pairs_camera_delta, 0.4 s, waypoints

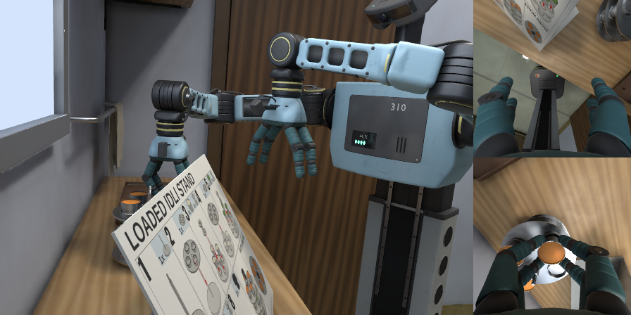R -157 82 899, -6 98 17, 98 9 -17, 17, tips 19 -17 130, 19 16 130, -19 16 130, -19 -17 130. L 88 13 793, -6 98 17, -67 -17 72, 112, tips 19 66 131, 19 -66 131, -19 -66 131, -19 66 131. Base. Camera 386, 7 -98 -17

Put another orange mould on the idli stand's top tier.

R: position x=-1 y=+8 z=+1 rotation rx=-0.1 ry=+0.2 rz=+0.0 grip=+3 thumb thumb_x=+0 thumb_y=-2 thumb_z=+0 index index_x=+0 index_y=+2 index_z=+0 middle middle_x=+0 middle_y=+2 middle_z=+0 ring ring_x=+0 ring_y=-2 ring_z=+0 | L: position x=+0 y=+0 z=+0 | base forward=+0 left=+0 turn_left=+0.0
